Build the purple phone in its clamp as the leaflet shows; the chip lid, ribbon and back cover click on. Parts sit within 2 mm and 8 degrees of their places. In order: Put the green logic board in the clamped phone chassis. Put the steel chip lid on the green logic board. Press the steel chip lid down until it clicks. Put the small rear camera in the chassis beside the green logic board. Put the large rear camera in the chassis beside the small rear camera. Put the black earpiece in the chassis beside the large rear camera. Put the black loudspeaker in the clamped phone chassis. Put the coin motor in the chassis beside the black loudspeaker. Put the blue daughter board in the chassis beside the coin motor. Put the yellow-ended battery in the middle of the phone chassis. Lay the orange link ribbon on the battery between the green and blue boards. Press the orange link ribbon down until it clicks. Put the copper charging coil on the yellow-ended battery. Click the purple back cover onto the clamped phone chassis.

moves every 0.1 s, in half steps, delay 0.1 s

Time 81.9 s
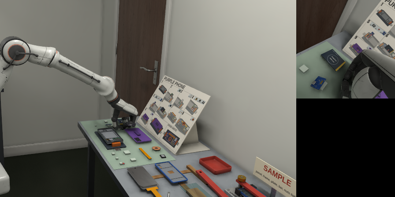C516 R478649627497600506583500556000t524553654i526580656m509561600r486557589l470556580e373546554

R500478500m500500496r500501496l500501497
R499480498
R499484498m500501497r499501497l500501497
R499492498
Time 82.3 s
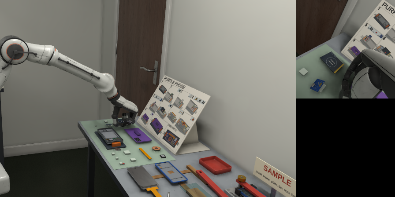C516 R478645628497600506583499556000t524553655i526580656m509561594r486558584l470558576e372545553

Rm500502498r500502498
hold
hold
hold
R496490482500502500500
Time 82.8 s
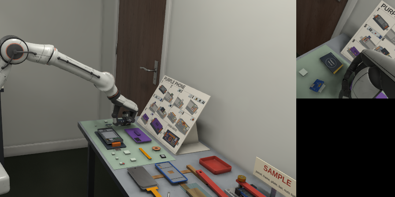C516 R479645627497600506583499556000t524553655i526580656m509563592r486560582l469558574e372545553

R492482462502504499500
R491476439503506501500
R488478422501510502500
R486478403501512502500
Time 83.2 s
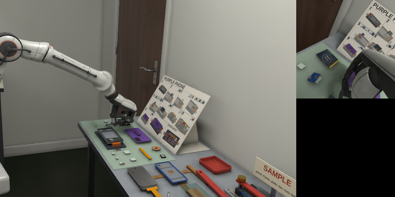C516 R477641618497600507585499553000t524553655i526580656m509563592r486560582l469558574e368543549

R483480392501512502500
R482486390501512502500
R483492392499512503500
R485498402499512503500
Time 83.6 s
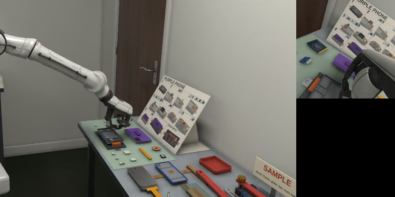C516 R474638596497600509590498544000t524553655i526580656m509563592r486560582l469558574e359538540

R487504416498510501500
R489510435498506501500
R491514449498504501500
R494516466498504501500
